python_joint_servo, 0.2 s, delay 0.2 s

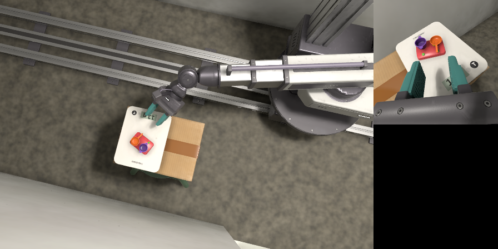R joints 75 82 82 57 -50 112, 340 -630 510, 79 -46 -41, -50 -86 0, 41. Torso joints 115. Base. Camera 524 -472 1665, -16 -4 -99, -22 97 0
arm.servo_j([1.310, 0.082, 0.082, 0.999, -0.867, 1.960])
arm.gripper.move(0.041)
torso.move(0.115)
base.move(0.000, 0.000, 0.000)

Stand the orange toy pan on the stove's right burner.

arm.servo_j([1.314, 0.081, 0.081, 0.999, -0.872, 1.960])
arm.gripper.move(0.094)
